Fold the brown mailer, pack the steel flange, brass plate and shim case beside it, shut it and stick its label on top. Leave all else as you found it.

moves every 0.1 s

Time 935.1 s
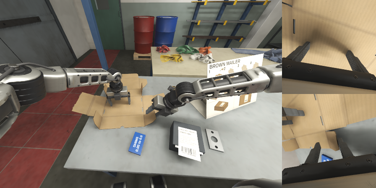C544 R512605322451586517587549502050e602528296 L465618349500600500599500513104e423536296 E492544

R484488500496505509500 L501508499
R479490500496505506500
R476494500497504502490
R474499499499503499500e476498518
R475505498500501497476
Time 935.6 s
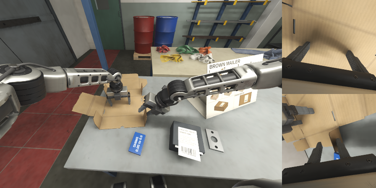C544 R500602321448584516584554494026e596529301 L465618349500600500599500513104e424537296 E492544

R479511498
R483516498500500498484
R488521498500500495500
R491528498500501491483
R495535496499500486500
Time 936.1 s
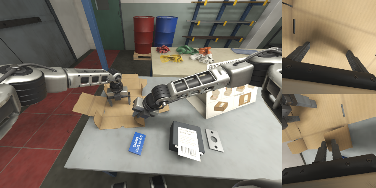C544 R491609320456588517589545497000e584532309 L466619349500600500599500512103e424537297 E492544

R503538494498499483500
R500519497499498490500
hold
R501495498499498497500
R501483498500495495500
